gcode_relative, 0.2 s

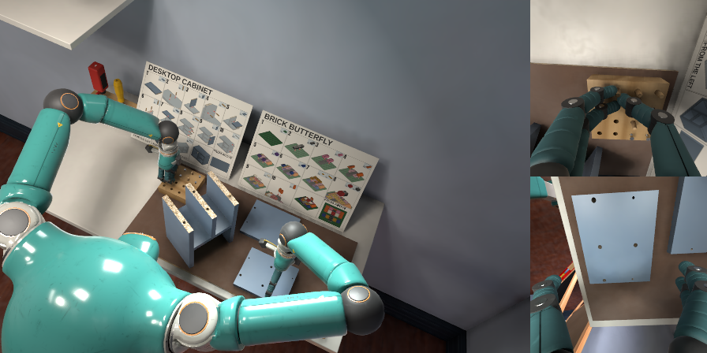R 355 -327 100, 0 0 -100, 100 1 0, 126, tips 0 -87 138, 12 86 139, -12 86 139. L 515 151 61, 0 0 -100, 100 1 0, 0, tips 0 7 145, 12 -10 147, -12 -4 145. Base. Camera -193 -351 1284, 58 14 -80, 41 -90 13

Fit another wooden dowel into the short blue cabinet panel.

T2 G91 G1 X-0.1 Y0.1 Z11.0 A0.0 B0.0 C0.0 S0.3
